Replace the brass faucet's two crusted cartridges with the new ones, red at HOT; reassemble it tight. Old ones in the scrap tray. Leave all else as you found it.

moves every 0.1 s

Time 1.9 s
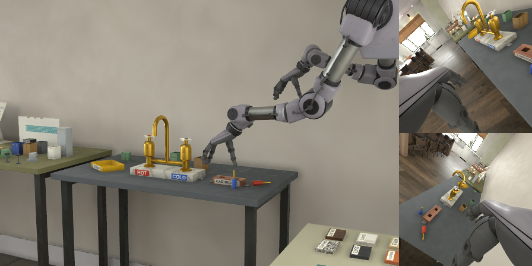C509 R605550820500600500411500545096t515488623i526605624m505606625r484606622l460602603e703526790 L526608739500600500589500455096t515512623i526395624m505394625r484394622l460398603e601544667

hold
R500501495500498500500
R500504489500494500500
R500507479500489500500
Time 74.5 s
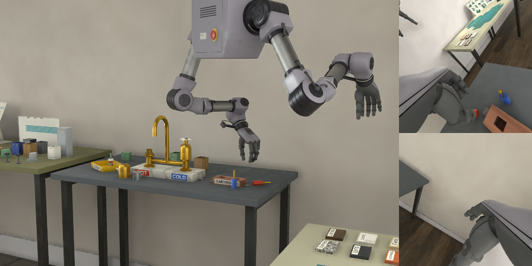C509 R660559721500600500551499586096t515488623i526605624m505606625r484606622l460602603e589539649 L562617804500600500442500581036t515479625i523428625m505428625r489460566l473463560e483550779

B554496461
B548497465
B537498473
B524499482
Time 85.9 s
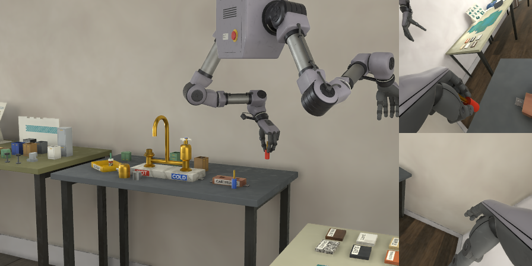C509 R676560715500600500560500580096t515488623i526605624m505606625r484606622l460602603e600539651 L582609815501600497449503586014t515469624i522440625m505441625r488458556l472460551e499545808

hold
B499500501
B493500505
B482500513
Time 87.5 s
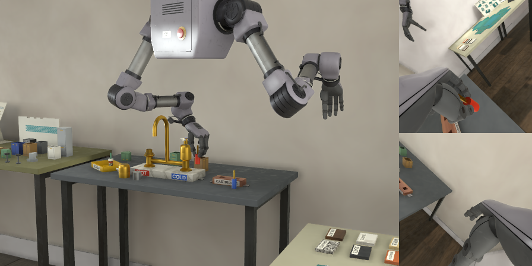C509 R623560724500600500530500595096t515488623i526605624m505606625r484606622l460602603e573539639 L501609786502600498423503564014t515469624i522440625m505441625r488458556l472460551e427545755

B492501507
B498506509
B498517522
B494530539
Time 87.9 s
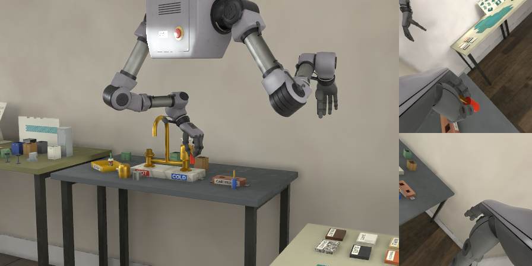C509 R619559733500600500525500597096t515488623i526605624m505606625r484606622l460602603e573539643 L494609789503600498420503560014t515469624i522439625m505441625r488458556l472460551e421545752

B490541552
B487548562
B486551567
B485552569
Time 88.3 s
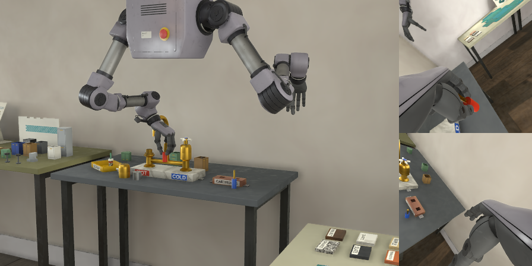C509 R599559764500600500509500600096t515488623i526605624m505606625r484606622l460602603e567539670 L466609798503600498411503546014t515469624i522440625m505441625r488458556l472460551e399545750

B487548563
B489543556
B492532543
B494521528
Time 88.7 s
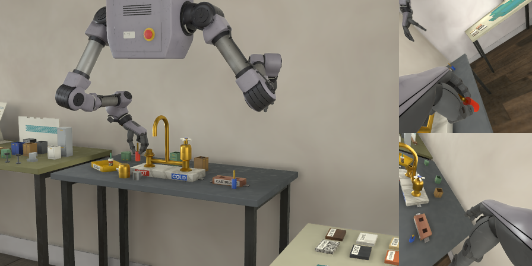C509 R572560791500600500492500600096t515488623i526605624m505606625r484606622l460602603e558539693 L436609803503600499405503530014t515469624i522440625m505441625r488458556l472460551e378545743

B497509513
hold
hold
hold
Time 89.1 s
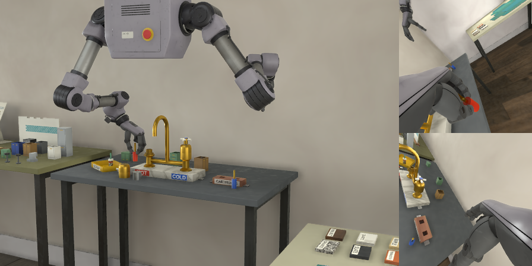C509 R570559793500600500490500599096t515488623i526605624m505606625r484606622l460602603e557539695 L433609802503600499404503528014t515469624i522440625m505441625r488458556l472460551e376545742

hold
hold
L500500500
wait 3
L500498506500499500500
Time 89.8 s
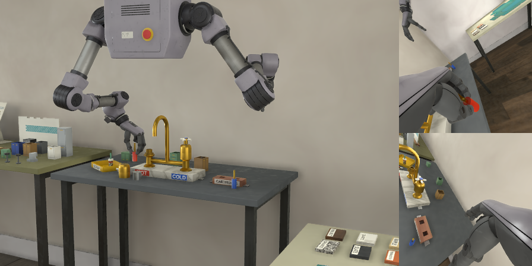C509 R569560794500600500490500599096t515488623i526605624m505606625r484606622l460602603e557539695 L432609802503600499404503528014t515469624i522440625m505441625r488458556l472460551e376545742

L501495515500497500500
L502492528500493500500
L503490538500491500500
L504488546500489500500
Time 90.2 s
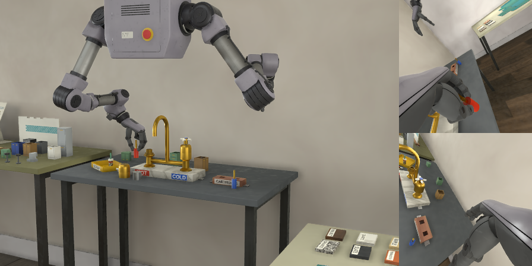C509 R569560794500600500490500599096t515488623i526605624m505606625r484606622l460602603e557539695 L433607811503600499402503521014t515469624i522440625m505441625r488458556l472460551e373546751

L505487549500489500500
L506488549501489500500
L507489549501489500500
L509490549500488500500
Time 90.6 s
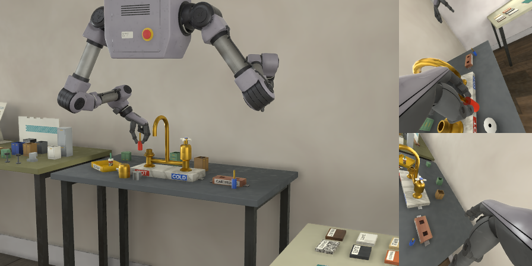C509 R569560794500600500490500599096t515488623i526605624m505606625r484606622l460602603e556539695 L435602832503600500400503505014t515469624i522440625m505441625r488458556l472460551e374549767

L510490549500489500500
L510491548501489500500
L511492548501488500500
L510498543501488500500
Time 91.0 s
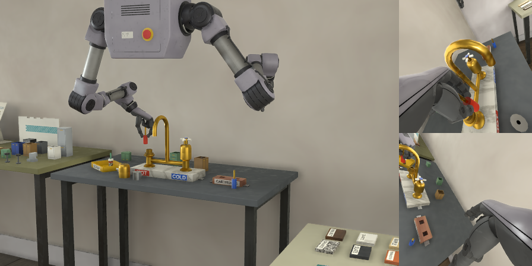C509 R569560794500600500490500599096t515488623i526605624m505606625r484606622l460602603e556539695 L440598856503600500401503486014t515469624i522440625m505441625r488458556l472460551e382551781

L509504538501489500500
L505511522501493500500
L502513508501496500500
L500509500
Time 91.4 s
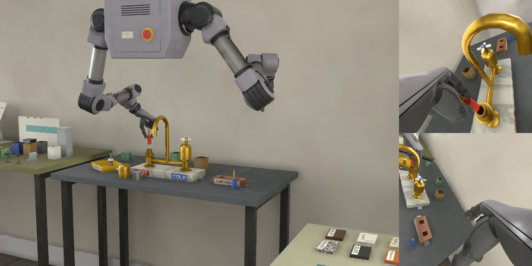C509 R569560794500600500490500599096t515488623i526605624m505606625r484606622l460602603e556539695 L442601867504600501403504474014t515469624i522440625m505441625r488458556l472460551e389552787

L500503499
hold
hold
L499504500
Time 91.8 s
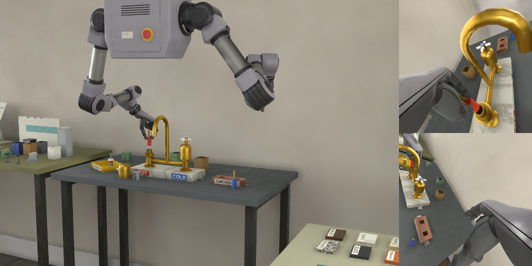C509 R569560794500600500490500599096t515488623i526605624m505606625r484606622l460602603e556539695 L442602866504600501404504474014t515469624i522440625m505441625r488458556l472460551e390553786

L499509500
L499511499
L499511499
L499510499
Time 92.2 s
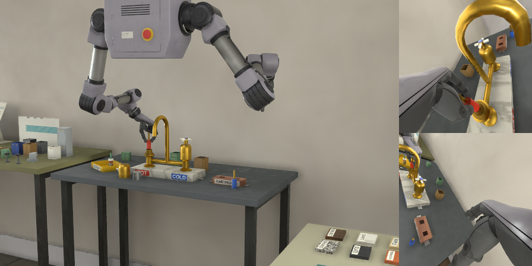C509 R569560794500600500490500599096t515488623i526605624m505606625r484606622l460602603e556539695 L442606866504600501404504474014t515469624i522440625m505441625r488458556l472460551e390553786

L499508499
L498505499
hold
hold
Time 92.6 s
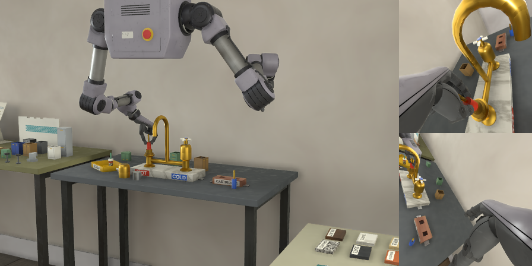C509 R569560794500600500490500599096t515488623i526605624m505606625r484606622l460602603e556539695 L442609866504600502404504474014t515469624i522439625m505441625r488458556l472460551e391553786

hold
L499505499t504469486i499517493m500515491r500499501
L500509499t506459478i498523490m500520488
L500511499t506459478m500521488r500499500
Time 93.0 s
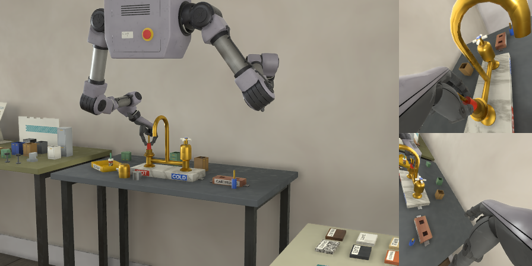C509 R569560794500600500490500599096t515488623i526605624m505606625r484606622l460602603e556539695 L442611866504600502404504474012t515468624i522440625m505441625r488457557l472460551e391553786

L499511499
L499507499i498524489
L499504499m500522487
hold
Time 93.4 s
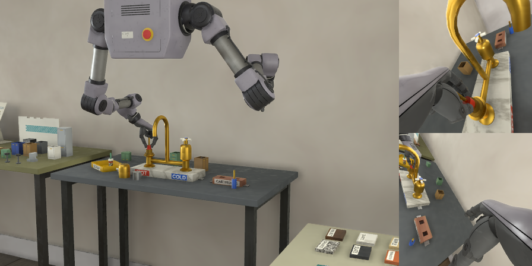C509 R569560794500600500490500599096t515488623i526605624m505606625r484606622l460602603e556539695 L442613866504600501404504474012t515467624i522439625m505441625r488457556l472460551e392553786

hold
L499503499
L498505498
L498506498
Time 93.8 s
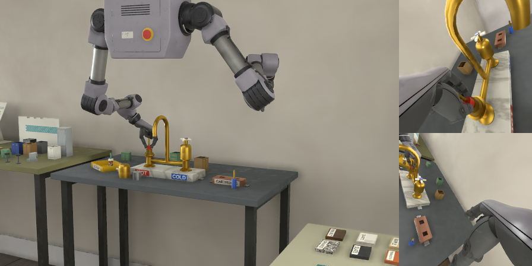C509 R569560794500600500490500599096t515488623i526605624m505606625r484606622l460602603e556539695 L442614866504600502404504474012t515467624i522439625m505441625r488457556l472460551e392553786

L497507497
hold
hold
L498505498
L499503499
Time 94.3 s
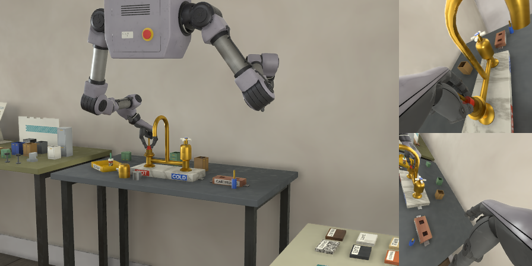C509 R569560794500600500490500599096t515488623i526605624m505606625r484606622l460602603e556539695 L442614866504600502404504474012t515467624i522439625m505441625r488457556l472460551e392553786

L500501499
L501499500
L501499500
hold
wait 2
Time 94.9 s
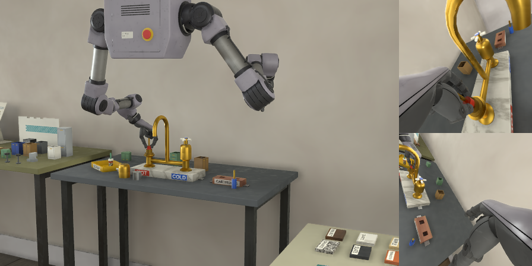C509 R569560794500600500490500599096t515488623i526605624m505606625r484606622l460602603e557539695 L442613866504600501404504474012t515467624i522439625m505441625r488457556l472460551e393553786

L501499500
hold
L502499501
hold
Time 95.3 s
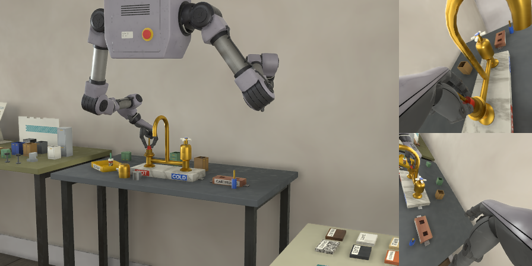C509 R569560794500600500490500599096t515488623i526605624m505606625r484606622l460602603e557539695 L442613867503600501404504474012t515467624i522439625m505441625r488457556l472460551e393553786

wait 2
Lt502478492i499513496m500511495
Lt500499500i500501500m500501500
Lt500501500i500499500m500499500
L500500500
Lt500499499i500499499m500499499
Lt500499500i500499500m500499500
Lt500503500i500495500m500495500
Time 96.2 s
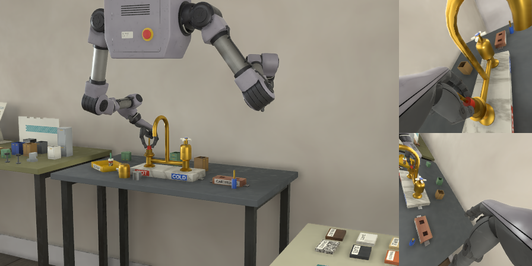C509 R569560794500600500490500599096t515488623i526605624m505606625r484606622l460602603e557539695 L442613867504600501404504474018t515471624i522437625m505439625r488457556l472460551e393553786

Lt500507500i501492500m500490500r500502504l500501504
Lt500510500i501490500m500488500r500503506l501502505
Lt500507500i501494500m500492500r500503507l501502506
Lt500503500m500497500r500501506l500501505
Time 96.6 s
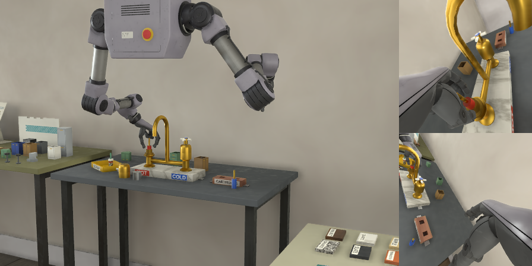C509 R569560794500600500490500599096t515488623i526605624m505606625r484606622l460602603e556539695 L442613867504600501404504474038t515480624i523427626m505427625r489460563l473463557e393553786

hold
L500496500t500499500
L500490500r500500501
L500479500
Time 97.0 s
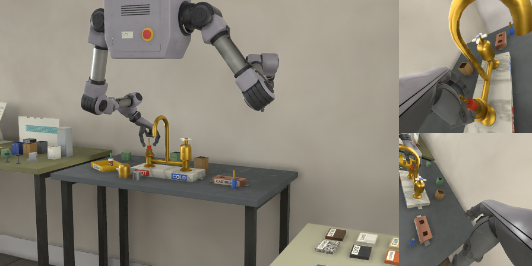C509 R569560794500600500490500599096t515488623i526605624m505606625r484606622l460602603e556539695 L442610867504600501404504474037t515479624i523427626m505427625r489460566l473462559e392553786

L500467500
L493466504499498500500
L480475509499494500500
L468490515499491501500
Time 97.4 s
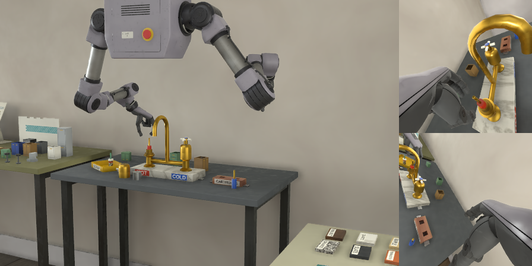C509 R569560794500600500490500599096t515488623i526605624m505606625r484606622l460602603e557539695 L437598869503600501405503468037t515479624i523427626m505427625r489460566l473462559e385551788

L460505518499491501500
L456512521500491500500
L454514521500491500500
L454515520500491501500
